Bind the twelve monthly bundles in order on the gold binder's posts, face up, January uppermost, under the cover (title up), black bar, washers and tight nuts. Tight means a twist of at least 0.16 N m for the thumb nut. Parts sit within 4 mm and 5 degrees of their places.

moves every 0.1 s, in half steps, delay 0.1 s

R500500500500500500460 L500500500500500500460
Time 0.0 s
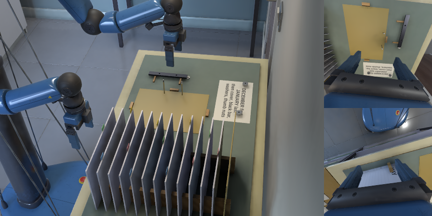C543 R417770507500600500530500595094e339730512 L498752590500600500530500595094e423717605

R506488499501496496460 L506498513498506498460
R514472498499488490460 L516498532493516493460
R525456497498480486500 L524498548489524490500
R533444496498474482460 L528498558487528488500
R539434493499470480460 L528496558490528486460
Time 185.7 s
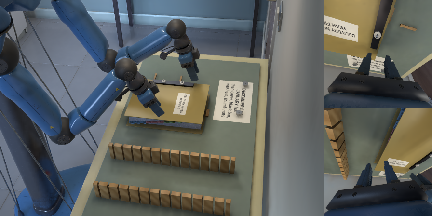C543 R483771537541591512472500596036e399767512 L521781597530595497511500599038e433763606

L609516517500494498500
L607518517501494496500
L606520518499494494500
L608522521499494490500
L606520524500494488500
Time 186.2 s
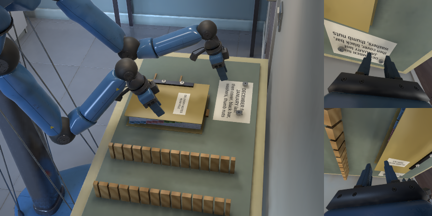C543 R483771537541591512472500596036e399767512 L551786602532595498506500600038e455749607

L594520523500494488500
L578522521500496488500
L543524512
L514524504
L500518500
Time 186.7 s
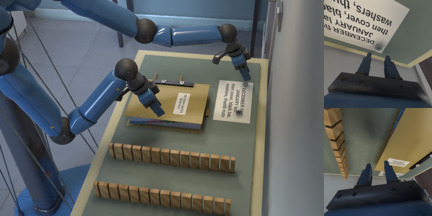C543 R483771537541591512472500596036e399767512 L573793607540592499502500600038e470731609

L500508500
hold
hold
hold
L498512498
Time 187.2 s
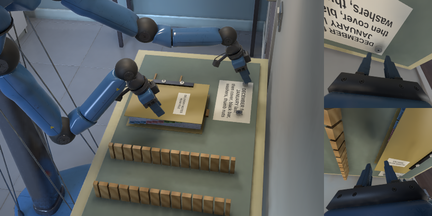C543 R483771537541591512472500596036e399767512 L573795607540592499502500600038e471731609

L498524498498500498500
L498528498
L498528500
L500520500
L500512500
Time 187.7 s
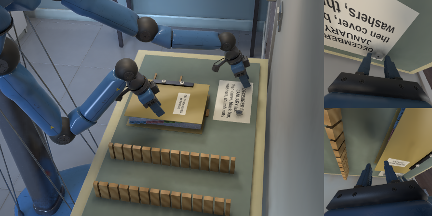C543 R483771537541591512472500596036e399767512 L573802607541591499502501600038e471730609

hold
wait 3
L500500500500500500462
hold
hold
hold
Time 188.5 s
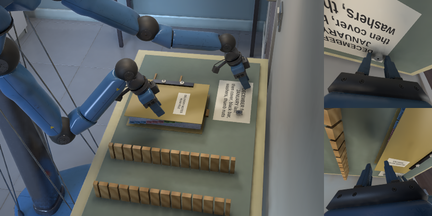C543 R483771537541591512472500596036e399767512 L573803607541591499502501600036e472729609

hold
hold
hold
hold
L498482500
L494466499
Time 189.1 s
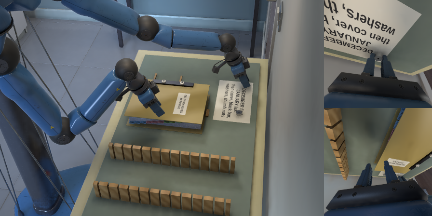C543 R483771537541591512472500596036e399767512 L573801607541591499502501600022e471730609

L475464495501500504500
L447468491501500510500
L423470490500502512500
L407472489502502512500
L396472490503504510500
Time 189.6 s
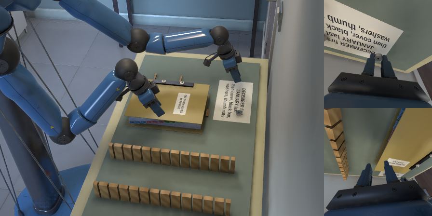C543 R483771537541591512472500596036e399767512 L560793605535594499503500600022e462742608

L392470489501504508500
L392470491499504504500
L394472492500504500500
L394472494501504496500
L394472494499504494500
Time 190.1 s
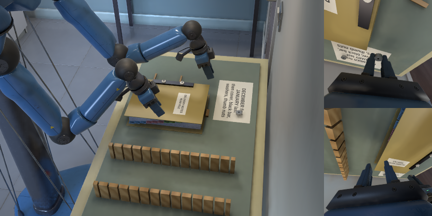C543 R483771537541591512472500596036e399767512 L531785602533594499506499600022e441759607

L394474494499504494500
L394476492499504494500
L394480492499504494500
L394486490499504494500
L397496488499504496500
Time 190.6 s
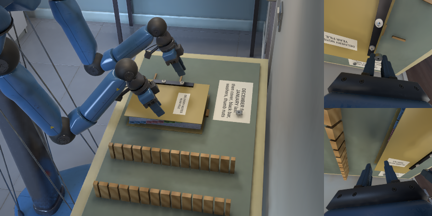C543 R483771537541591512472500596036e399767512 L502778600539592496510500600022e416769608

L408506492
L444516494500502500500
L482520498
L500516500
L502510500
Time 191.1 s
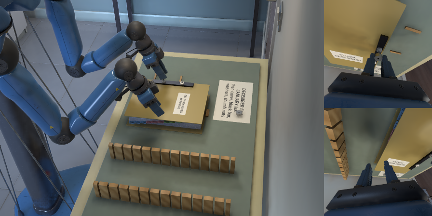C543 R483771537541591512472500596036e399767512 L487781599541591495512500599022e396771610

hold
hold
L500500500
L500500500
hold
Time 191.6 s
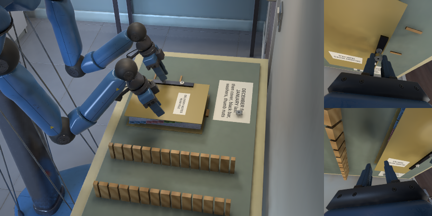C543 R483771537541591512472500596036e399767512 L487782599541591495512500599022e396771610

L502500500
L504502501
L502504500
L500506500
L500506500
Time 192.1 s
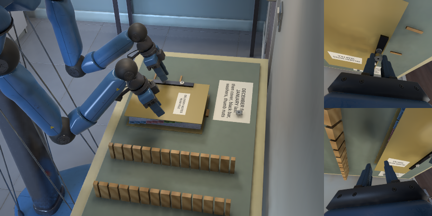C543 R483771537541591512472500596036e399767512 L487783599540591495512500599022e396771610

L500506500
L500508500
L498508500
hold
L500500500
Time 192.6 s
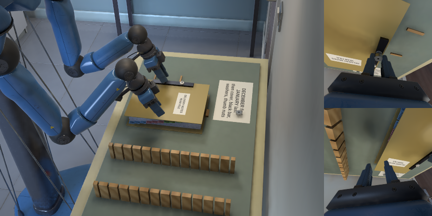C543 R483771537541591512472500596036e399767512 L487785599541591495512500599022e395771610

hold
hold
L500500500500500500510
hold
hold
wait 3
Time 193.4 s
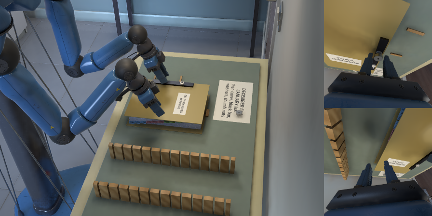C543 R483771537541591512472500596036e399767512 L487785599541591495512500599032e394771610

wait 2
L500478500
L506460497500500500506
L543468482500502502500
L580486464501504506500
R502500500 L597500455501506510500
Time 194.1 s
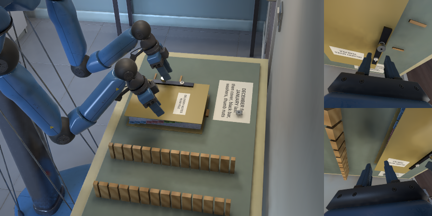C543 R482771537541591512472500596036e399767512 L493779596540592495513500599038e402771609

L599506455503506510500
L597512457502506512500
L595518456502508512500
L593522456503508510500
L595522454501508508500
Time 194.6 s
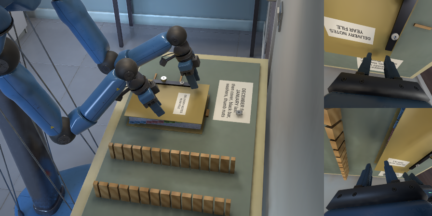C543 R483771537541591512472500596036e399767512 L520782584528596495519500598038e431763602

L597524455501508506500
L595524452499506504500
L596522450498506500500
L596522450497506494500
L590522450497506490500
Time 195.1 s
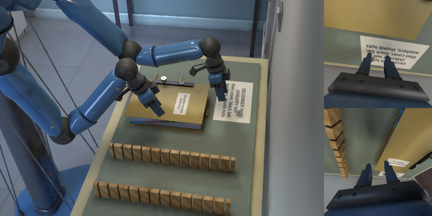C543 R483771537541591512472500596036e399767512 L547789570523597494525500597038e455747595

L577522452496504487500
L546524470
L515524490499500496500
L500518500
L498512502
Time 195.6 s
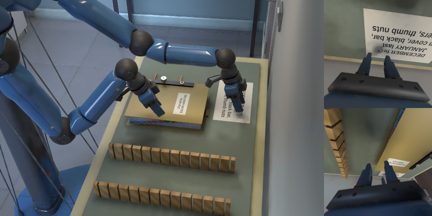C543 R483771537541591512472500596036e399767512 L560795562529595491527500596038e466733589

hold
hold
hold
L500510500
L498522502500500498500
L498528502
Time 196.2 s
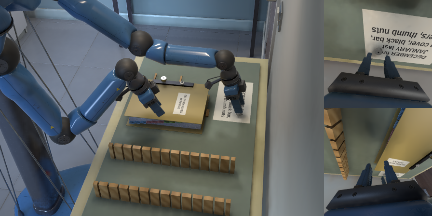C543 R483771537541591512472500596036e399767512 L560797562530595491527500596038e466733590

L498528500
L500518500
L500512500
hold
hold
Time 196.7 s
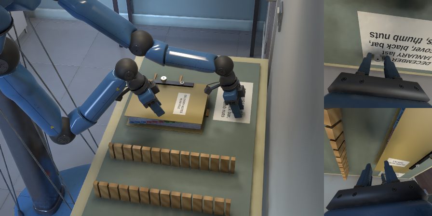C543 R483771537541591512472500596036e399767512 L560803563530595491527500596038e467733589

L498500500
hold
hold
hold
L500500500500500500462
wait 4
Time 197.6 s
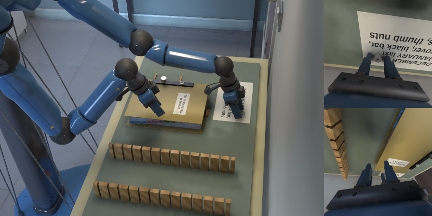C543 R483771537541591512472500596036e399767512 L560803562530595491527500596034e467733589

hold
hold
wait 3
R500500500480458495500 L500482500
R500500500463416489500 L495466503
R500498500457402486500 L477460519501498504500
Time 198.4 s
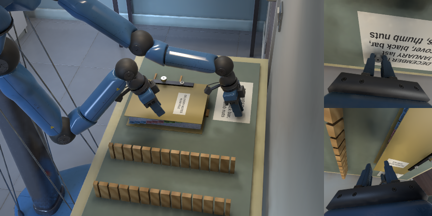C543 R483771537540591512460506591036e399767512 L560802562530595491527500596021e466733589

R498498500455400486500 L453460536503496506500
R498500502455400488500 L433460549503496508500
R498500502455402488500 L418464557503494508500
R500498500455402486500 L411466559501492506500
R500498500455400486500 L410466554500492502500
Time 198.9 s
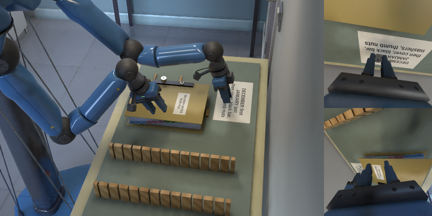C543 R483771537540591512409538514036e399767512 L546791573526596494524500597021e454747595

R498500500455400486500 L408468550500492500500
R498500500455400486500 L406470550500492498500
R500498500455402488500 L404472550499492496500
R500498500455402488500 L405474548499494496500
R500500500455400486500 L411480544501494496500
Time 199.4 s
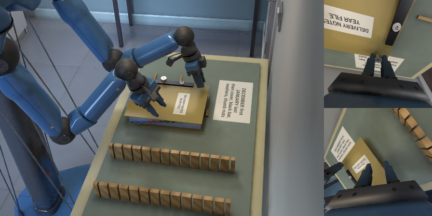C543 R483771537540591512447533422036e399767512 L521782587528596495517500599021e434762603

R500500500459408486500 L422488540501496496500
R500500500475444493500 L454502524500498498500
R500500500490480497500 L485514508
L500516500
L502510498
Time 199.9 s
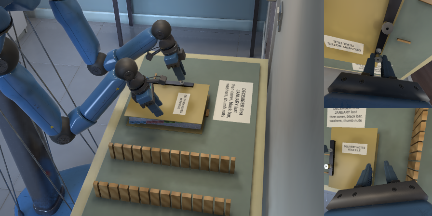C543 R483771537541591512508509401036e399767512 L505781595531595496514500599021e419768606

hold
hold
R498498500
hold
L500500500
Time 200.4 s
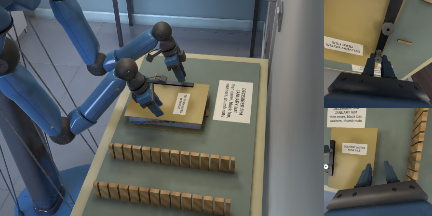C543 R483771537541591512508509401036e399767512 L505782595531595496514500599021e419768606

hold
hold
L500500500
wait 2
L500500500
L498502500
L498504500500498500500
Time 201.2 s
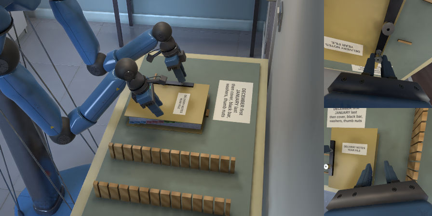C543 R483771537541591512508509401036e399767512 L505782595531595496514500599021e419768606

L498506500
L498508500
L500510500
L500508500
L500504502
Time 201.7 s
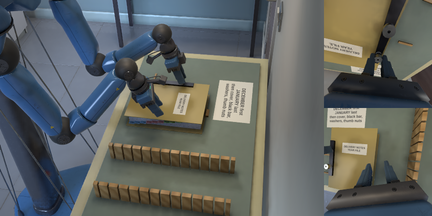C543 R483771537541591512508509401036e399767512 L505785595531595496513500599021e418768607

hold
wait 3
L500498500500500500510
hold
hold
hold
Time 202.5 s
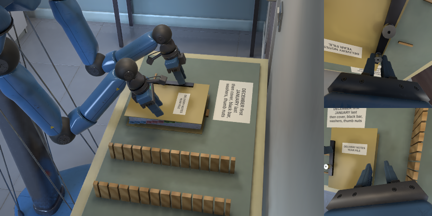C543 R483771537541591512508509401036e399767512 L505785595531595496513500599025e418768607

hold
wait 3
L498480500
L499462506500502500500
L495460540499508496500
R501500504500500502500 L492468576495514489500
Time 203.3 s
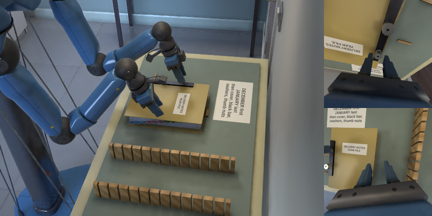C543 R483771537541591512508509401036e399767512 L505781595531595496514500599031e420768607

R516504530497496508500 L487478597492518485500
R534508559494490513500 L484484603491524481500
R546512579491486519500 L484488605491526479500
R548514589489486523500 L484492603491526477500
R546512593489484523500 L480494600493526477500
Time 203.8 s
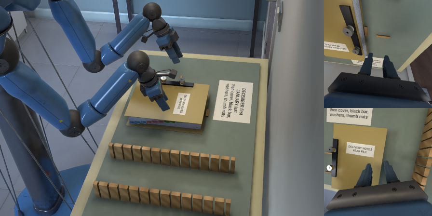C543 R489773548531595510514506401036e409762518 L501775620543588482533504594031e413769614

R542510594489482523500 L476494600495524477500
R537506598491480523500 L473494595495518479500
R533504601491480519500 L474494585496514483500
R526504602494482515500 L485496550
R519504597494484511500 L496498516500502498500
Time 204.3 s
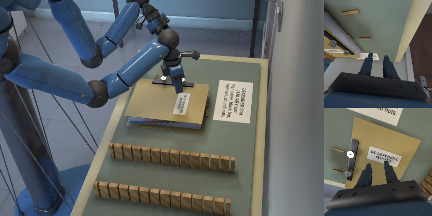C543 R501776578507600502531500405036e432739540 L495773648555576466552500585031e410769623

R515506583497488510500 L500500500
R513510566499490508500
R507514539
R502518512
R500516500
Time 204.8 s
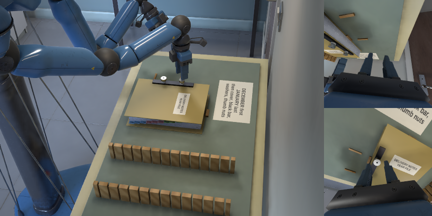C543 R504778595500600499539500408036e439723550 L495773649555576466552500585031e410769623

R500508498
hold
hold
hold
R500510500
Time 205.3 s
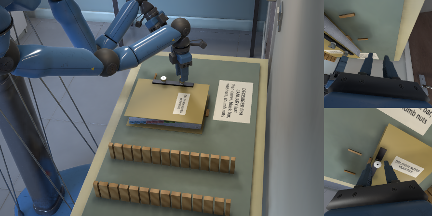C543 R504780595500600500539500408036e439724549 L495773649555576466552500585031e410769623

R500522500498500500500
R500524500
R500518502500500500464
R500512502
hold
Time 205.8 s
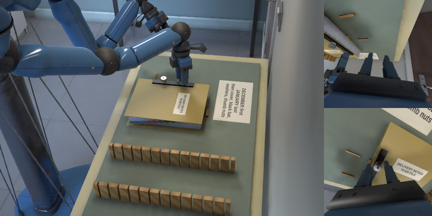C543 R504785595500600499539500408036e439723550 L495773649555576466552500585031e410769623

R500500500
hold
hold
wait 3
R500500498500546500500
R500500498500592500500
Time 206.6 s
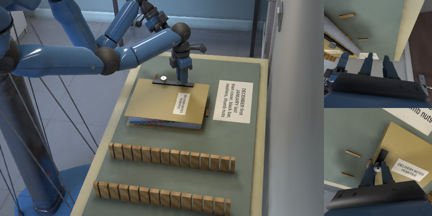C543 R504786595500600500535500406023e439723550 L494773649555576466552500585031e410769623

R500500500500608500500
R500500500500610500500
R500500500500610500500
R500500500500608500500
R500500500500608500500
